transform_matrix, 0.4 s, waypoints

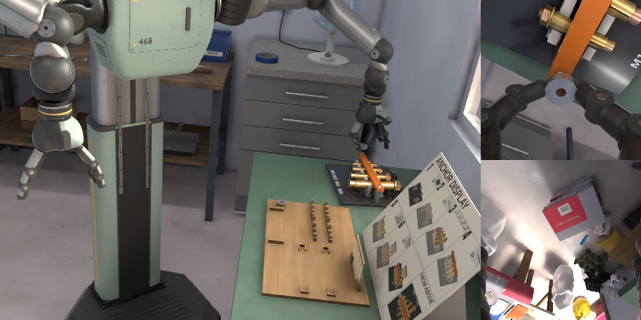R 381 -358 249, 0 0 -100, 0 100 0, 126, tips 0 -75 145, 23 74 147, 0 74 147, -23 74 147. L 284 662 98, 0 0 -100, -22 -98 0, 21, tips 0 20 145, 23 -77 145, 0 -19 146, -23 -88 141. Camera 1330 -633 788, -72 54 -44, 57 82 8
right matrix: -1.000 0.000 -0.002 0.381 0.000 1.000 0.000 -0.358 0.002 0.000 -1.000 0.249; gripper: 0.126; thumb: 0.000 -0.075 0.145; index: 0.023 0.074 0.147; middle: 0.000 0.074 0.147; ring: -0.023 0.074 0.147
left matrix: 0.976 -0.216 0.004 0.284 -0.216 -0.976 0.000 0.662 0.004 -0.001 -1.000 0.098; gripper: 0.021; thumb: 0.000 0.020 0.145; index: 0.023 -0.077 0.145; middle: 0.000 -0.019 0.146; ring: -0.023 -0.088 0.141

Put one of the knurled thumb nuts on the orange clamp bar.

right matrix: -1.000 0.000 -0.002 0.381 0.000 1.000 0.002 -0.358 0.002 0.002 -1.000 0.249
left matrix: 0.976 -0.217 0.001 0.283 -0.217 -0.976 -0.001 0.665 0.001 0.001 -1.000 0.088; gripper: 0.006; thumb: 0.000 0.012 0.142; index: 0.023 -0.077 0.146; middle: 0.000 -0.006 0.142; ring: -0.023 -0.089 0.140
